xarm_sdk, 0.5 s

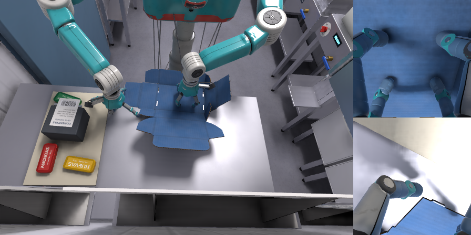R 499 -326 912, -3 -8 -100, -95 32 0, 77, tips 0 7 113, 98 0 106, 0 98 107, -97 0 107. L 451 -26 916, 0 2 -100, 78 62 2, 71, tips 0 43 123, 43 0 123, 0 -42 123, -42 0 123. Base. Camera 905 -158 1649, -44 10 -89, 6 99 8
right.set_servo_cartesian([498.8, -326.0, 912.2, 180.0, -5.1, -108.9])
right.set_gripper_position(521)
right.move_thumb(0.0, 6.8, 113.2)
right.move_index(97.9, 0.0, 106.5)
right.move_middle(0.0, 97.6, 106.8)
right.move_ring(-96.6, 0.0, 107.5)
left.set_servo_cartesian([451.5, -26.2, 915.7, 179.0, -0.8, 128.3])
left.set_gripper_position(481)
left.move_thumb(0.0, 42.6, 123.3)
left.move_index(42.6, 0.0, 123.5)
left.move_middle(0.0, -42.2, 122.9)
left.move_ring(-42.2, 0.0, 123.0)
base.move(0.0, 0.0, 0.0)

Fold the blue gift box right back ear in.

right.set_servo_cartesian([449.1, -286.6, 944.1, 179.8, -5.2, -113.1])
right.set_gripper_position(520)
right.move_index(98.3, 0.0, 106.1)
right.move_middle(0.0, 97.1, 107.1)
right.move_ring(-102.3, 0.0, 102.9)
left.set_servo_cartesian([450.8, -25.2, 909.7, 178.9, -1.2, 128.3])
left.set_gripper_position(508)
left.move_thumb(0.0, 43.0, 123.5)
left.move_index(43.6, 0.0, 122.4)
left.move_middle(0.0, -46.5, 124.4)
left.move_ring(-47.5, 0.0, 124.4)
base.move(0.1, 0.0, 0.0)
